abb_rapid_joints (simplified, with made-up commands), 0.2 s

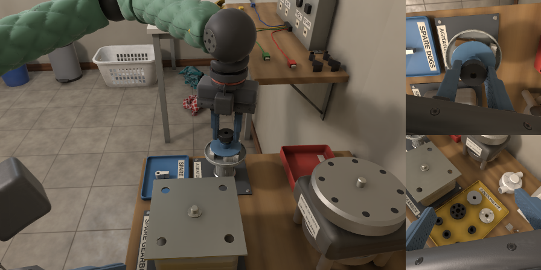R joints 52 30 -13 131 66 -106 173, 663 -169 254, 58 51 -64, 80 -49 34, 110. L joints 104 49 -95 107 -80 93 133, 747 221 120, 0 0 -100, 97 -26 0, 33. Torso joints 466. Camera 701 -277 502, 0 79 -61, 100 -1 -2
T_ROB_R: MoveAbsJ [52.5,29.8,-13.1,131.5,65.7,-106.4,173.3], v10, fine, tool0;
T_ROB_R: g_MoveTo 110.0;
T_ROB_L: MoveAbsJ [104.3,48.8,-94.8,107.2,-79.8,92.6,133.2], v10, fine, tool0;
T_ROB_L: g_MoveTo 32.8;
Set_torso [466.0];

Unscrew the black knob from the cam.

T_ROB_L: MoveAbsJ [105.3,48.8,-96.1,107.1,-78.9,92.0,154.2], v30, fine, tool0;
T_ROB_L: g_MoveTo 23.2;
